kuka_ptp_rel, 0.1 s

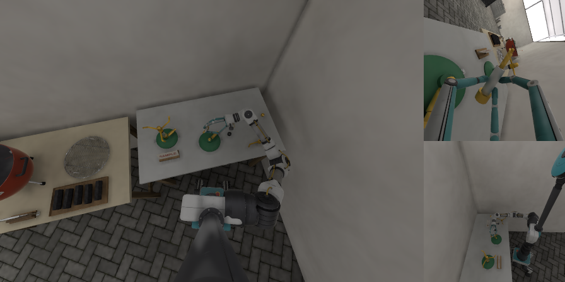R joints 45 33 -39 101 114 -74 -8, 506 69 152, -26 91 -31, 71 40 59, 25, tips 0 -22 199, 14 10 198, -14 9 198. Torso joints 330. Base. Camera 78 -3 1029, 36 3 -93, 6 -100 0

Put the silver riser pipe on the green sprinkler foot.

PTP_REL {A1 -1.18, A2 0.36, A3 0.52, A4 -0.36, A5 1.78, A6 0.31, A7 1.80}
GRIP(9.6)
